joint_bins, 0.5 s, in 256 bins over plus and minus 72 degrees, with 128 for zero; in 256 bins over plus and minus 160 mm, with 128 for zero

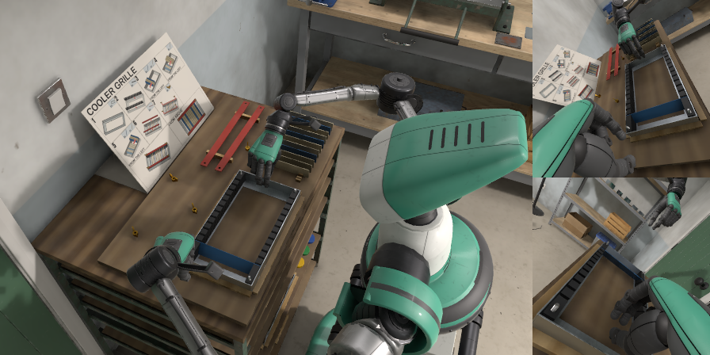R joints 93 66 -82 107 133 -60 -61, 461 -131 80, 1 29 -96, 0 96 29, 8, tips 15 35 124, 23 59 126, 6 58 125, -10 40 66, -21 39 59. L joints 125 73 -94 100 128 -78 -41, 471 257 200, 0 -6 -100, -33 94 -6, 12, tips 15 -28 124, 15 -66 126, 7 -44 74, -10 -40 66, -21 -39 60. Torso joints 202. Base. Camera 121 662 1080, 26 -60 -75, -91 -40 1

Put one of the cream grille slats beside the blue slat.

133 138 127 120 121 106 121 22 128 128 128 128 128 128 128 128 128 128 128 128 128 128 128 128 128 128 128 128 128 128 33 128 128 128 128 128 128 128 128 128 128 128 128 128 128 128 128 128 128 128
